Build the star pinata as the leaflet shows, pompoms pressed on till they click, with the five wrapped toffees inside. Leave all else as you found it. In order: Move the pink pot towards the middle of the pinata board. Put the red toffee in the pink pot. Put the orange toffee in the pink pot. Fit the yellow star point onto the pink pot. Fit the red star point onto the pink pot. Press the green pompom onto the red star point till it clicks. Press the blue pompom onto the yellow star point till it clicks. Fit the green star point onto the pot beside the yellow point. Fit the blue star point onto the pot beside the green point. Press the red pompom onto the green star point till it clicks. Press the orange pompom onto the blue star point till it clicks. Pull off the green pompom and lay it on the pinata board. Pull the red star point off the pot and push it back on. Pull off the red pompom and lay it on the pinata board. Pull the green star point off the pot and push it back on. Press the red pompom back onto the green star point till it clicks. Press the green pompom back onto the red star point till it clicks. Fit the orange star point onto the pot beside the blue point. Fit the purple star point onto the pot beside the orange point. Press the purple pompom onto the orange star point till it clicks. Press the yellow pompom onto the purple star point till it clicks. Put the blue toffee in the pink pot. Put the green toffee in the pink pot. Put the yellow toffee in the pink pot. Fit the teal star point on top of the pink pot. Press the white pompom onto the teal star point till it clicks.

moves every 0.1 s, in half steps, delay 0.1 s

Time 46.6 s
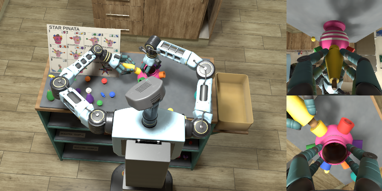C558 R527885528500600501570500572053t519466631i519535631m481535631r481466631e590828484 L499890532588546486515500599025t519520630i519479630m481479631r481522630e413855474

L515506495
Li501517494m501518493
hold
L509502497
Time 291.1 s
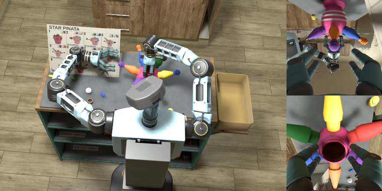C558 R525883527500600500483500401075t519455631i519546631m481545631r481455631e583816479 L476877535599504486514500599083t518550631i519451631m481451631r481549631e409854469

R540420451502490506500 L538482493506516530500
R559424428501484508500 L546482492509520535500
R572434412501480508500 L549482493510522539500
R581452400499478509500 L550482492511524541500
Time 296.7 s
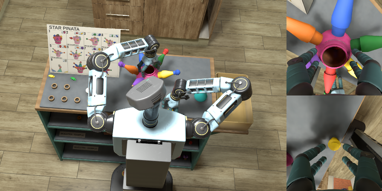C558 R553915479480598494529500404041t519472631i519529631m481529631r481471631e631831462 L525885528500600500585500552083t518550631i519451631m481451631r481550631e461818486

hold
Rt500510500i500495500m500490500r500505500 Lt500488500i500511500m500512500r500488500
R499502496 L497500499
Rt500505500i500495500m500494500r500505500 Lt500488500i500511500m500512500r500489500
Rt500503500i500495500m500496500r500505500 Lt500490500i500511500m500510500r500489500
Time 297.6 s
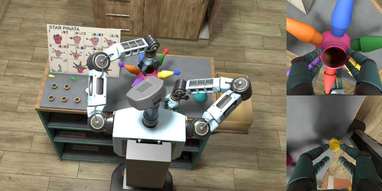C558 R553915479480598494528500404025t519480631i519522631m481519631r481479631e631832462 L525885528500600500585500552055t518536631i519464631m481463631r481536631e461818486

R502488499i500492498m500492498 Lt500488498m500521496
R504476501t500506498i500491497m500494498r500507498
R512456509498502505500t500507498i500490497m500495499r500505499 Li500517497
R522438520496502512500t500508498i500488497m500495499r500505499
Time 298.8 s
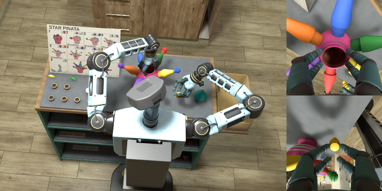C558 R566892496443581489519500402020t519483631i519519631m481515630r481484630e645841443 L525884528500600500580500560053t519535631i519465631m481464631r481536631e461818486

R546446568494512547500m500502501r500497501 L497494497500410500500
R546448568496512546500 L497494497500402500500e519480487
R544448567496512546500t500501500r500499500 L497494497500398500500
R542450568496512546500t501501500e491502522 L499494496500396500500
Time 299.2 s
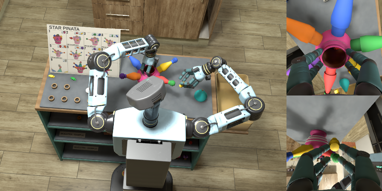C558 R573882508423563490512500401021t518482631i519520631m481517631r481481631e645844442 L525884528500600500542500591053t519535631i519465631m481464631r481536631e462815484

R540448569496512546500 L499492496500396500500
R538450569497512546500i500499499 L497494497500396500500
R530454566498512541500 L497494497500396500500
R520460561499510532500 L497494497500396500500e509494497
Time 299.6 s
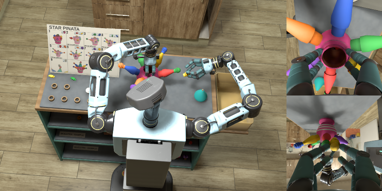C558 R579875518410543494507499400021t519482631i519520631m481517631r481481631e644845446 L525884528500600500491500600053t519535631i519465631m481464631r481536631e465812482

R503474550499506522500 L499494496500396500500
R488486536500504513500r500499500 L497494497500398500500e501504504
R477500519 L497496497500400500500
R475506507 L497494497500406500500e498510507
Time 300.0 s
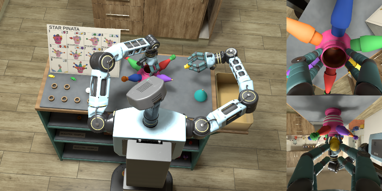C558 R581870528404528497503500400021t519482631i519520631m481517631r481481631e641845453 L525884528500600500431500572053t519535631i519465631m481464631r481536631e466810481

R480506499 L497494497500422500500
L499494496500440500500
L497500497500464500500
Ri500499500 L499506496
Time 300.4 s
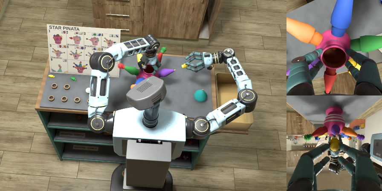C558 R578871529404528498502500400021t519482631i519520631m481517631r481481631e640846454 L525884528500600500407500536053t519535631i519465631m481464631r481536631e466811481

L497510497
L497510497
Ri500499500 L497512499
L497516499
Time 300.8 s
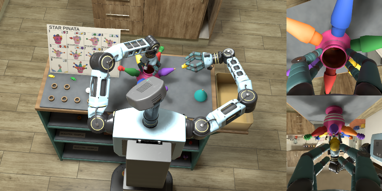C558 R578870529404528498502500400021t519483631i519520631m481517631r481481631e640846454 L525885528500600500405500532053t519535631i519465631m481464631r481536631e466811481

hold
hold
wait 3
R497498503
hold
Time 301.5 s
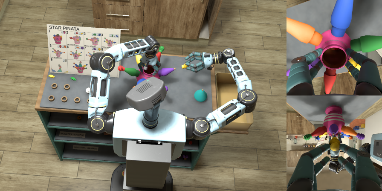C558 R578871529404528498502500400022t519483631i519520631m481517631r481481631e640846455 L525885528500600500405500532053t519535631i519465631m481464631r481536631e466811481

hold
hold
hold
R492504501
R484510502
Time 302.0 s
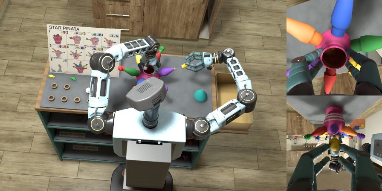C558 R578870529404528498502500400022t519483631i519520631m481517631r481481631e640846455 L525885528500600500405500532053t519535631i519465631m481464631r481536631e466811481

R474516503501498502500
R467520503499498503500
R465520502
R468516501
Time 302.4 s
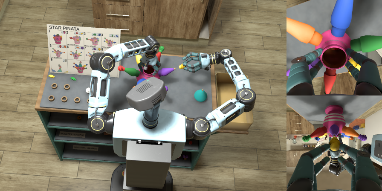C558 R574873530404527497503500400022t519483631i519520631m481517631r481481631e639847456 L525885528500600500405500532053t519535631i519465631m481464631r481536631e466811481

R474512499
R483508500
R487506498
R489506500
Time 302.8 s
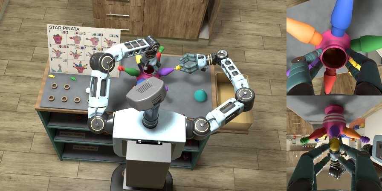C558 R570875530404527497503499400023t519482631i519521631m481517631r481481631e638848457 L525885528500600500405500532053t519535631i519465631m481464631r481536631e466811481

R487506500 Li501517497m501520496r501481497
R487506500 Li501517497m501520496r501481497
Li501517497m501520496r501481497
Li501517497m501520496r501482497
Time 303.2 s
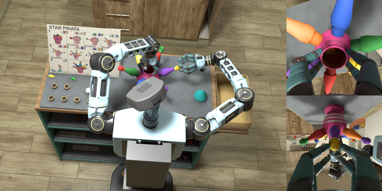C558 R569876530404527497503499400023t519482631i519521631m481517631r481481631e638848458 L525885528500600500405500532053t519535631i519465631m481464631r481536631e466811481

Li501517497m501520496r501482497
Li501517497m501520496r501482497
Li501517497m501520497r501481497
Li501517497m501520497r501481497
Li501517497m501520497r501481497
Li501517497m501520497r501482497
R496500499 Li501517497m501520496r501482497
R494502500 Li502517497m501521496r502482497
R489504500 Li502517497m502521496r502481497
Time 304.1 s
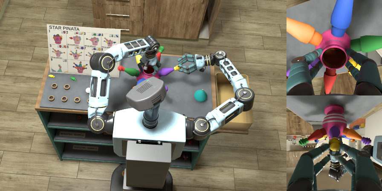C558 R568876530404527497503499400023t519482631i519521631m481517631r481481631e638848458 L525885528500600500405500532053t519535631i519465631m481464631r481536631e466811481

R489504500 Li502517497m502520497r502481497
R487504498 Li502517497m502520497r502481497
R487504498 Li502517497m502520497r502481497
R487506498 Li502517497m502521496r502481497
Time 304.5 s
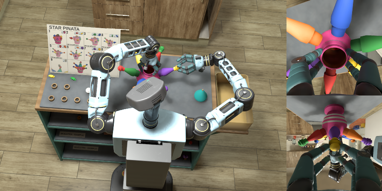C558 R567877530404527497503499400023t519482631i519521631m481517631r481481631e638848458 L525885528500600500405500532053t519535631i519465631m481464631r481536631e466811481

Li502516497m502520496r502481497
Li502516497m502520496r502481496
Ri500497500r500501500 Li502516497m502520496r502481496
Rm500499500r500502500 Li502516498m502520497r502481497
Li502516498m502520497r502481497
Li502516498m502520497r502481497
Li502516497m502520496r502481497
Ri501498500m500501500r500499500 Li502516497m502520496r502481497
R491502499 Li502516497m502520496r502481497
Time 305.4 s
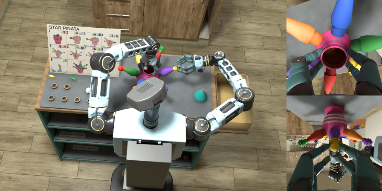C558 R567877530404527497503500400023t519482631i519521631m481517631r481482631e638848458 L525885528500600500405500532053t519535631i519466631m481465630r481536631e466811481

R493502498 Li502516498m502520497r502481497
R496500499 Li502516498m502520497r502481497
Rt500501500 Li502516498m502520497r502481497
R496500499 L497514499i502516497m502520496r502481497
Li502516497m502520496r502481497
Li502516497m502520496r502481497
Li502516498m502520497r502481497
Li502516498m502520497r502481497
Li502516498m502520497r502481497
Rt500501500i500499500 L497512499t499494500i501508499m501510499r501490499
R497500499t500501500i500501500 L497508499t500501500i500501500m500501500r500501500
Rt500498500i500502500m500502500r500498500 Lt500502500i500498500m500498500r500502500
Rt500495500i500504500m500505500r500495500 Lt500504500i500496500m500496500r500504500
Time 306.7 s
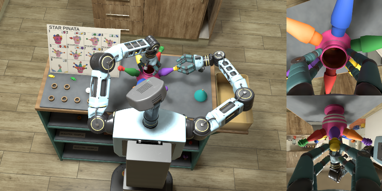C558 R567877530404527497503499400024t519482631i519522631m481517631r481481631e638848458 L525886528500600500405500532056t519537631i519464631m481463630r481537631e466811481

R497500499t500488500i500510500m500512500r500489500 Lt500509500i500490500m500491500r500509500
Rt500477499i500524499m500522500r500478500 Lt500509500i500490500m500491500
R503496497t500473499i500531498m500528500r500473500 Lt500505500m500494500r500505500
R514494497t500480500i500520499 L499498496i500497500m500498500
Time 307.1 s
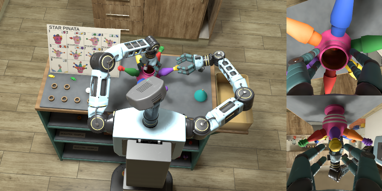C558 R567877530404527497503499400054t519465631i519536632m481532631r481467631e638848458 L525887528500600500405500532073t519545631i519456631m481455631r481545631e466811481

R533490497501500497500i500509500 L499492496
R552488496501500491500t500497500 L499482498i500501500
R562488490501500480500e508480487 L497464497
R558492483501500468500e510472479 L492442495500504500500
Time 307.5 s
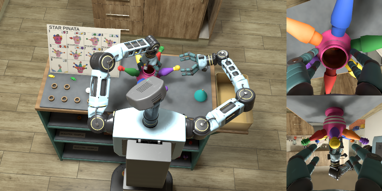C558 R573876530404529497503499400084t519450631i519550631m481549631r481451631e639848457 L525885528500600500405500532075t519545631i519454631m481455631r481545631e466811481

R551498477501500457500e509464478 L479430490500512500500
R543504472501500451500 L462430484500524500500
R540508470502500448500 L448440481500534500500
R538510469502500448500 L441452477500542500500
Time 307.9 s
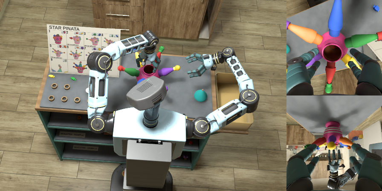C558 R582876526414550498502499400084t519450631i519550631m481549631r481450631e641843452 L521874526500600500408500540075t519545631i519454631m481455631r481545631e463807479

R537512467502500448500 L439462478500546500500
R535514466502498448500 L440468475500548500500
R534516464502498448500 L440472475500550500500
R532516465501500449500 L437476474500550500500
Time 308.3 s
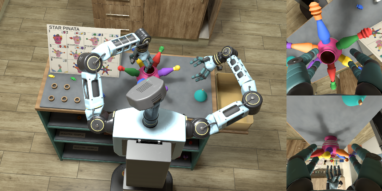C558 R589879521432573498502500400084t519450631i519550631m481549631r481450631e643839447 L512868523500600500422500562075t519545631i519454631m481455631r481545631e453805475

R531518463501500449500 L435480475498550501500
R529520464501500449500 L433486473499548503500
R529522464502500448500 L433490473499548503500
R528524466502500448500 L433496473501548502500
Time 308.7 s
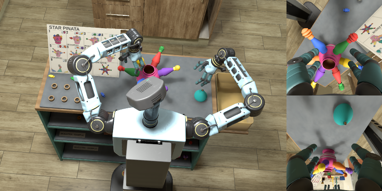C558 R595883515456590499502500400084t519450631i519550631m481549631r481450631e644837443 L501865519500600500443500582075t519545631i519454631m481455631r481545631e442805472

R526526467502500448500 L435502473500550500500
R525530470501500449500 L435508475500550500500
R522536473502498452500 L435514475500548500500
R519546476500500460500 L436520476500548500500
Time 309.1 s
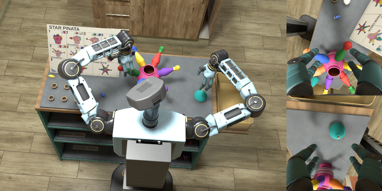C558 R601888510483599500502500400084t519450631i519550631m481549631r481450631e644836442 L491865515501600500468500595075t519545631i519454631m481455631r481545631e431808468

R513548483500500470500 L438524476501548502500
R507544489500500483500 L440528475499550503500
R502532493 L442532476499548503500e453530477
R501518496 L445536477498548501500
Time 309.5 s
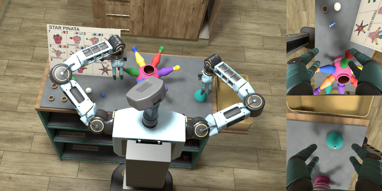C558 R603896508500600500502500400084t519450631i519550631m481549631r481450631e644836443 L481869511500600500496500600075t519545631i519454631m481455631r481545631e421814464

L448540479500548500500
L449544478500550500500
L455548480500550500500
L457550482501550502500
